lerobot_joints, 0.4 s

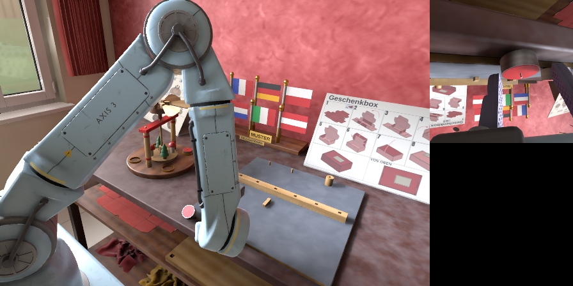R joints 24 39 -27 138 85 69 -17, 421 -193 34, 65 28 -71, -51 85 -14, 50. Torso joints 452. Base. Camera -8 -452 500, 73 55 -41, 61 -79 3
{"j1.pos": 24.4, "j2.pos": 39.3, "j3.pos": -26.6, "j4.pos": 138.1, "j5.pos": 85.0, "j6.pos": 69.0, "j7.pos": -17.0, "grip.pos": 69, "t1.pos": 452.0, "forward.pos": 0.0, "left.pos": 0.0, "turn_left.pos": 0.0}

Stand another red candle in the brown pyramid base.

{"j1.pos": 24.0, "j2.pos": 40.0, "j3.pos": -26.3, "j4.pos": 138.1, "j5.pos": 86.1, "j6.pos": 69.2, "j7.pos": -17.6, "grip.pos": 69, "t1.pos": 452.0, "forward.pos": 0.0, "left.pos": 0.1, "turn_left.pos": 0.0}
